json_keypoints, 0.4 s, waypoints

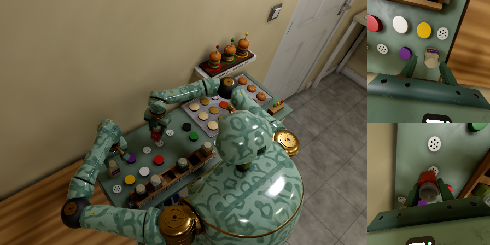R 525 -13 106, 1 0 -100, -87 -49 -1, 45. L 486 228 117, -1 0 -100, 6 100 0, 56. Base. Camera -96 442 1144, 44 -44 -78, -62 -78 9
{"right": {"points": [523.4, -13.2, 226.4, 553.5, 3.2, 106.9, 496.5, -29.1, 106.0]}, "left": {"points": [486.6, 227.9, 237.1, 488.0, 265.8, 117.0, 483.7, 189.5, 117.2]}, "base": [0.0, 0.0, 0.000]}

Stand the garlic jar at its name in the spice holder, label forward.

{"right": {"points": [416.1, 26.7, 226.5, 430.1, 52.3, 106.5, 403.4, 0.3, 106.5]}, "left": {"points": [495.1, 241.7, 234.9, 493.8, 279.5, 114.8, 496.6, 203.1, 115.0]}, "base": [0.1, 0.1, 0.000]}
